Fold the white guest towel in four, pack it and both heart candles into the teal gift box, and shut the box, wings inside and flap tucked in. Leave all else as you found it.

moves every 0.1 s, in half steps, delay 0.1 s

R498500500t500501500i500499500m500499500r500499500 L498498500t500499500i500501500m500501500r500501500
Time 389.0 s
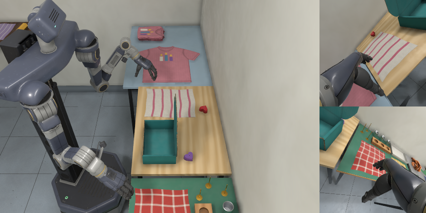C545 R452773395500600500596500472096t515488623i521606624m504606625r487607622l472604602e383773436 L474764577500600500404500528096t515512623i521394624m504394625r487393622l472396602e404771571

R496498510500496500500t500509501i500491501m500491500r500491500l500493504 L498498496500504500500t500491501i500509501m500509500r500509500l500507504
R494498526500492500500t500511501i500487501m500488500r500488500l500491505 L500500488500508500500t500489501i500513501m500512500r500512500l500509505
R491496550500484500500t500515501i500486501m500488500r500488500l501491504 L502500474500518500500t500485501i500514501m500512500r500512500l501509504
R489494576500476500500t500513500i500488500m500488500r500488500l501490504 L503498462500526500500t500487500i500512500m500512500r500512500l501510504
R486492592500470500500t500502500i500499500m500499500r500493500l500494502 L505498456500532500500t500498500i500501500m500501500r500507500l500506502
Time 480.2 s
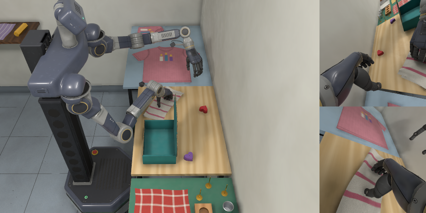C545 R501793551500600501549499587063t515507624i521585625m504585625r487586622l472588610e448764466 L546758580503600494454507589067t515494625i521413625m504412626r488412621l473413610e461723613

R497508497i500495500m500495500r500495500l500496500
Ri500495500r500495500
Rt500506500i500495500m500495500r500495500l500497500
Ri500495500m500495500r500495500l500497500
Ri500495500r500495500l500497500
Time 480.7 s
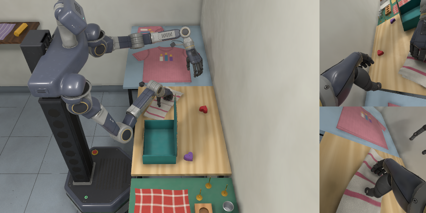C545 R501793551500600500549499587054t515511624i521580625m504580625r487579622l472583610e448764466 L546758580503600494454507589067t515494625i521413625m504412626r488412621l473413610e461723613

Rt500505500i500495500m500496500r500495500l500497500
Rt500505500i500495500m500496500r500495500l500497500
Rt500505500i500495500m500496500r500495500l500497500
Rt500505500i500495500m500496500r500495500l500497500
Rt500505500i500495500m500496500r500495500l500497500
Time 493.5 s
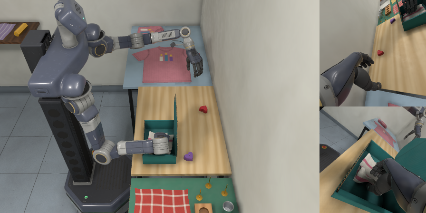C545 R494786460500599511502489599032t515523624i521571625m504570625r488571621l472573609e430770441 L546758580503600494454507589067t515494625i521413625m504412626r488412621l473413610e461723613

R499426489504512499500e516480457 L501504484501502498500
R497432482504518499500e508482461 L504508474
R493444475504524499500e496490467 L508512467501502496500
R491456470504530499500e485494474 L510514461501504496500
R488464465504534499500e477498478 L509514457501504496500
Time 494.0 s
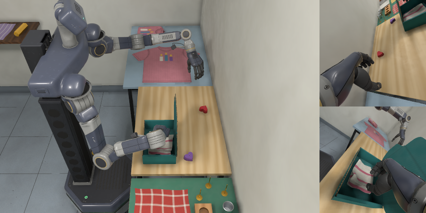C545 R494767455503599514520485597032t515523624i521571625m504570625r488571621l472573609e431766429 L548760574505600495456507590067t515494625i521413625m504412626r488412621l473413610e463725610

R487468462504536499500e472500481 L509516457501502496500
R487470462505536497500e472500483 L509516459501502496500
R487470462503536497500e471498485 L511514459501504496500
R487470462503534499500e474496483 L511514459501504496500
R490470465504534499500e476496484 L511516459502504494500
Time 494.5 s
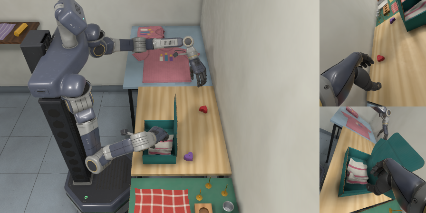C545 R491758445510598516551481584032t515523624i521571625m504570625r488571621l472573609e423766425 L552765562507600496459507591067t515494625i521413625m504412626r488412621l473413610e466726605

R492472470504536499500e478498491 L509516459
R493476477503536499500e483504501 L509514459501504496500
R495478484501536496500e487508508 L508514461501504496500
R496480486501536496500 L510516461501502496500
R496480486501536498500 L511516459501502496500
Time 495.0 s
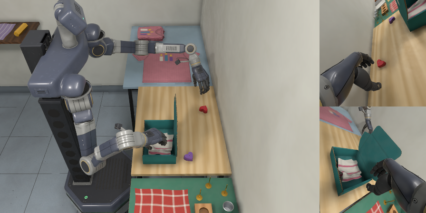C545 R490751438517598514576478561032t515523624i521571625m504570625r488571621l472573609e418767425 L555770551511599497462507592067t515494625i521413625m504412626r488412621l473413610e470728599

R496480486501536498500 L511514459502504494500
R498480487501536496500 L511514459
R497480489501534496500 L508514461501504496500
R497482489501534498500 L508514463501504496500
R497484491501528498500 L508512469501502496500
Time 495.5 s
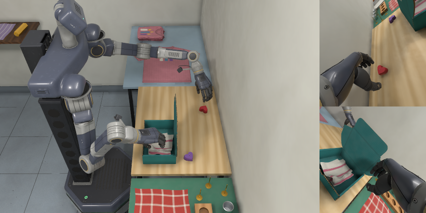C545 R490746434523597508591475532032t515523624i521571625m504570625r488571621l472573609e417768428 L559774540514599498466507594067t515494625i521413625m504412626r488412621l473413610e473729591

R497488495501520498500 L505508478
R499494497500512500500 L502504488
hold
hold
hold
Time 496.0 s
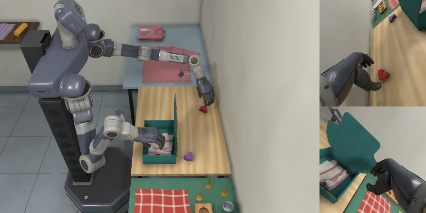C545 R490744432525597505595475519032t515523624i521571625m504570625r488571621l472573609e417768428 L560776536515599498466507594067t515494625i521413625m504412626r488412621l473413610e474729588

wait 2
R497498501
L497498501
hold
R497500501
hold
L497500501
L497516501
L499532502
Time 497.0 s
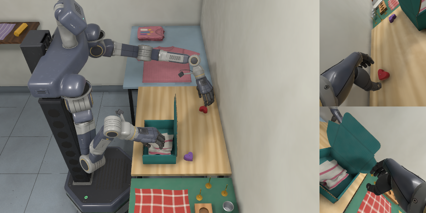C545 R490744433525597505595475519032t515523624i521571625m504570625r488571621l472573609e417768428 L560777536515599498466507594067t515494625i521413625m504412626r488412621l473413610e474730588

L499542502
L501544503
L500540500e502506486
L500534500
R497498501 L502524501
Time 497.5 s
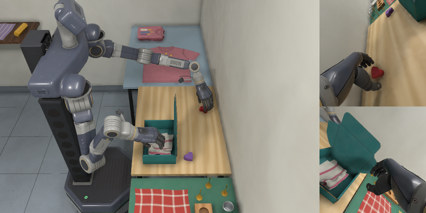C545 R490744433525597505595475519032t515523624i521571625m504570625r488571621l472573609e417768428 L561788536515599498466507594067t515494625i521413625m504412626r488412621l473413610e474732585

L500518500
L498508499
hold
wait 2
Lt500493500i500508500m500508500r500509500l499505499
Lt500489500i500512500m500512500r500512500l499508499
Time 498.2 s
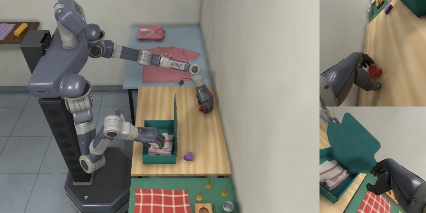C545 R490744433525597505595475519032t515523624i521571625m504570625r488571621l472573609e418768428 L561791536515599498466507594066t515494625i521413625m504413626r488412621l473413610e474733583

Li500512500m500512500r500512500l500508499
Lt500490500i500512500m500513500r500512500l500510500
Lt500490500i500512500m500513500r500512500l500513500
Lt500490500i500512500m500513500r500512500l500512500
Lt500497499i500501500m500501499r500504500l500505500
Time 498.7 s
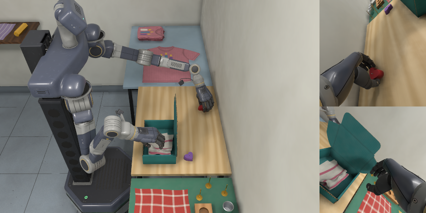C545 R490744433525597505595475519032t515523624i521571625m504570625r488571621l472573609e418768428 L561791536515599498466507594039t515483625i521430626m504429627r487432622l472430609e474733583

Lt500490498i500501499m500501498
Lt501483496i499503498m500502497
Lt501483497i499506498m500505498
Li499509498m500509498r500503500l500502500
Lt500489498i500508498m501509498l500503500
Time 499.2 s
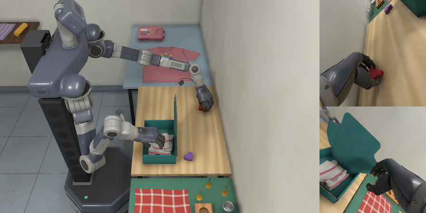C545 R490744433525597505595475519032t515523624i521571625m504570625r488571621l472573609e418768428 L561792536515599498466507594037t516480624i521430626m503427626r487434622l472432609e474733583

hold
Lt499489498
Lt499488498i499506499
L497492501
L496482501
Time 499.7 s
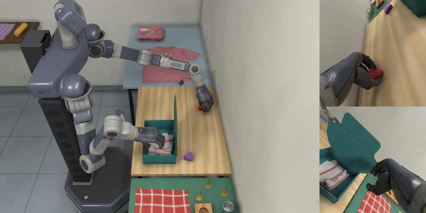C545 R490744433525597505595475519032t515523624i521571625m504570625r488571621l472573609e418768428 L561791536515599498466507594037t516481624i522431625m504428626r488437622l472435609e474733583

L491468501
L481454500
L462448501
L439454500
L420464500t500487498e456516562
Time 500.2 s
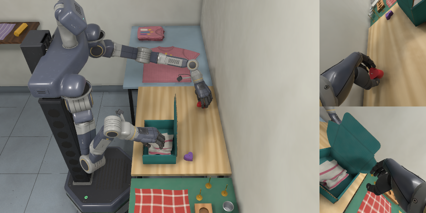C545 R490744433525597505595475519032t515523624i521571625m504570625r488571621l472573609e418768428 L557782536515599498466507594037t515481624i521431625m504428626r488437622l472435609e471733590

L406470498500502500500t500485497i499507498e449518562
L401472496t500483497m501509497e448522553
L401472496i499508498e448522545
L401472496e448518538
L401472496e450516533
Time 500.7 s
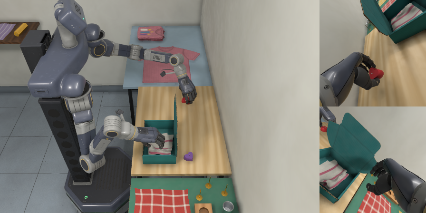C545 R490744433525597505595475519032t515523624i521571625m504570625r488571621l472573609e417768428 L530773535516599498467507594036t515481624i521432625m504428626r488437622l472435609e454740608

L401472496499502502500e451516529
L403474495e455514524
L412476485e466512515
L425482466e487508502
L443488442499502502500
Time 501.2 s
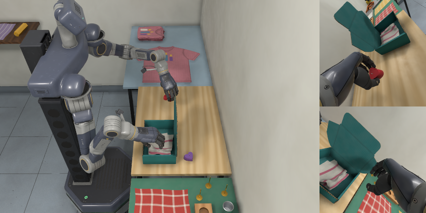C545 R490744433525597505595475519032t515523624i521571625m504570625r488571621l472573609e417768428 L505766532516599498467507594036t515481624i521432625m504428626r488437622l472435609e443744613

L460494420
L472498408t500485498i499506499
L478502403500502500500t499488498i499505499m501508498
L485504401
L491508401t500487498e561492433
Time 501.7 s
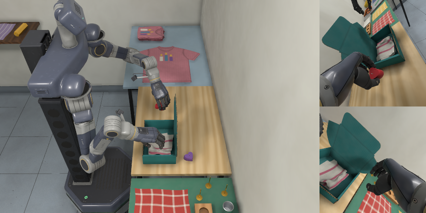C545 R490744433525597505595475519032t515523624i521571625m504570625r488571621l472573609e418768428 L496765509515599498469507595037t515481625i521431625m504428626r488437622l472435609e457744600

L499512403t500485497i499507498e555490431
L501516408t500483496m501509497e544494428
L504528421499502497500t500482496i499508498
L501544444
L499556468
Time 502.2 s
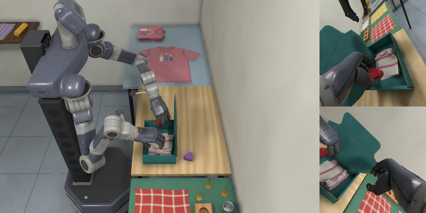C545 R490744433525597505595475519032t515523624i521571625m504570625r488571621l472573609e418768428 L496770486515599498469507595036t515481624i521432625m504428626r488437622l472435609e467743585

L501564490
L500560500500500500500
L499548504t500486498i499506499
L499534504t500488498i499505499m501508497e488510505
L497522501e494504505
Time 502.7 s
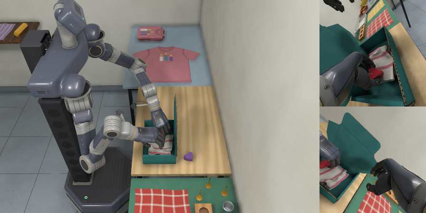C545 R490744433525597505595475519032t515523624i521571625m504570625r488571621l472573609e417768428 L496787481515599498470507595037t515481624i521431625m504428626r487437622l472435609e462750582

L497510501
L499504502
hold
hold
hold
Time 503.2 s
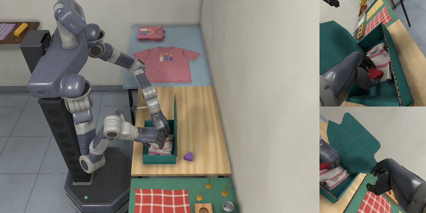C545 R490744433525597505595475519032t515523624i521571625m504570625r488571621l472573609e417768428 L496789481515599498470507595037t515482624i521431625m504428626r488437622l472435609e462750582

Lt500494499i500503499m500504499
Lt501500500i500501500m500501500
Lt500501500i500498500m500498500r500498500l500498500
Lt500502500i500497500m500497500r500497500l500497500
Lt500503500i500495500m500496500r500495500l500495500
Lt500507500i500490500m500493500r500490500l500489500
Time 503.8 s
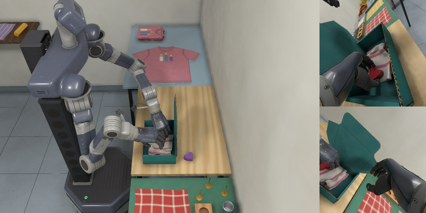C545 R490744433525597505595475519032t515523624i521571625m504570625r488571621l472573609e417768428 L496789481515599498470507595043t515484625i521429625m504425626r487434622l472432609e462750582

Lt500511500i500484500m500487500r500482501l499480500
Lt500508500l500483500
Lr500488500l501490500
Lm500498499r500493499
Ll501498499
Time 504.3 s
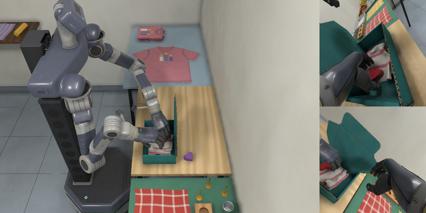C545 R490744433525597505595475519032t515523624i521571625m504570625r488571621l472573609e417768428 L496789481515599498470507595067t515494625i521413625m504412626r487414622l472412610e462750582

hold
hold
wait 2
L497498501l500500501
L497488501
L497474501
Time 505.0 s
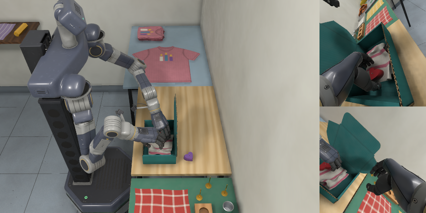C545 R490744433525597505595475519032t515523624i521571625m504570625r488571621l472573609e417768428 L496789481515599498470507595067t515494625i521413625m504412625r487412622l473410609e462750582

L497454501
L497434501
L497422510498498499500l500499500
L495424522497494501500e517474514
L495434544494486505500e501482532
